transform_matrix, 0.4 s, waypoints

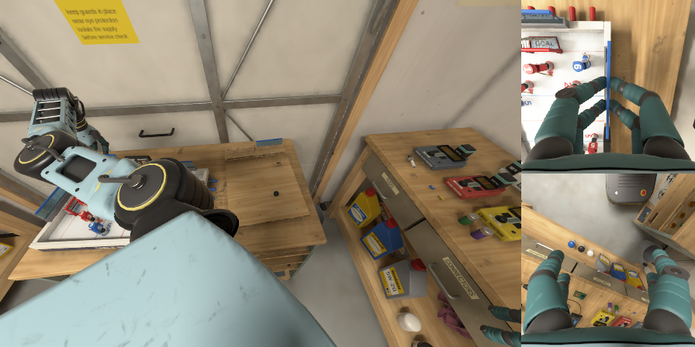R 357 -201 290, 0 0 -100, 0 100 0, 112, tips 19 -66 131, 19 66 131, -19 66 131, -19 -66 131. L -112 801 145, -14 10 -98, 56 83 0, 0, tips 19 7 130, 19 -7 131, -19 -7 130, -19 6 131. Base. Head 53 50. Camera 96 64 605, 38 52 -77, 80 -60 0
right matrix: -1.000 -0.001 0.000 0.357 -0.001 1.000 0.001 -0.201 0.000 0.001 -1.000 0.290; gripper: 0.112; thumb: 0.019 -0.066 0.131; index: 0.019 0.066 0.131; middle: -0.019 0.066 0.131; ring: -0.019 -0.066 0.131
left matrix: -0.817 0.559 -0.142 -0.112 0.550 0.829 0.099 0.801 0.173 0.002 -0.985 0.145; gripper: 0.000; thumb: 0.019 0.007 0.130; index: 0.019 -0.007 0.131; middle: -0.019 -0.007 0.130; ring: -0.019 0.006 0.131
base: 0.000 0.000 0.000
head: 0.932 0.872

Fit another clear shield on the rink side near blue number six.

right matrix: -1.000 -0.001 -0.001 0.357 -0.001 1.000 0.001 -0.201 0.001 0.001 -1.000 0.290
left matrix: -0.815 0.560 -0.146 -0.113 0.550 0.828 0.104 0.801 0.179 0.004 -0.984 0.128; thumb: 0.019 -0.015 0.116; index: 0.019 0.029 0.104; middle: -0.019 0.025 0.105; ring: -0.019 -0.028 0.105
head: 0.929 0.872
